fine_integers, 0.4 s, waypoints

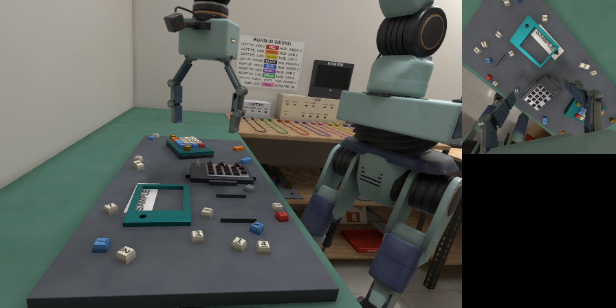R 513 -95 156, -1 0 -100, 59 -81 -1, 116. Camera 748 374 253, -52 -80 -29, -85 52 10
51324,-9527,15589,-29870,-9673,185,11599

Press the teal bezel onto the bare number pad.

59262,-5279,8522,-26887,-16311,-14,11600
